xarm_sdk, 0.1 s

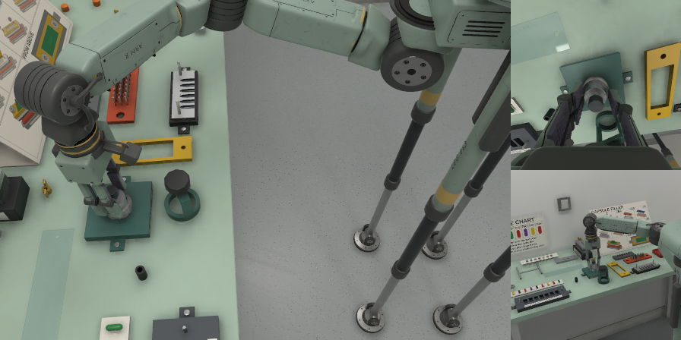R 739 286 58, -8 0 -100, -10 -100 0, 42. Base. Camera 469 709 759, 4 -58 -82, -100 -7 0
arm.set_servo_cartesian([738.6, 285.9, 58.1, 179.8, 4.6, -5.7])
arm.set_gripper_position(296)
base.move(0.0, 0.0, 0.0)

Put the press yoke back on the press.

arm.set_servo_cartesian([738.6, 285.8, 57.9, 179.8, 4.6, -5.7])
arm.set_gripper_position(344)
base.move(0.1, 0.1, 0.0)
